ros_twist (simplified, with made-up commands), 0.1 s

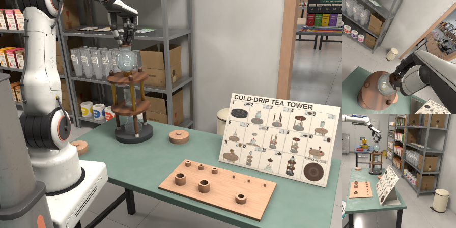R 718 3 487, 4 -2 -100, 94 -35 4, 21, tips 21 44 176, 34 88 177, 9 86 177, -14 58 85, -30 57 77. Camera -640 -561 731, 89 24 -39, 23 -97 -5

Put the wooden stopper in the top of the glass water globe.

twist: {linear: {x: 0.002, y: 0.002, z: 0.058}, angular: {x: 0.00, y: 0.00, z: 0.00}}
gripper: {position: 0.019}
thumb: {thumb_x: 0.000, thumb_y: 0.000, thumb_z: 0.000}
index: {index_x: 0.000, index_y: 0.000, index_z: 0.000}
middle: {middle_x: 0.000, middle_y: 0.000, middle_z: 0.000}
ring: {ring_x: 0.000, ring_y: 0.000, ring_z: 0.000}
little: {little_x: 0.000, little_y: 0.000, little_z: 0.000}
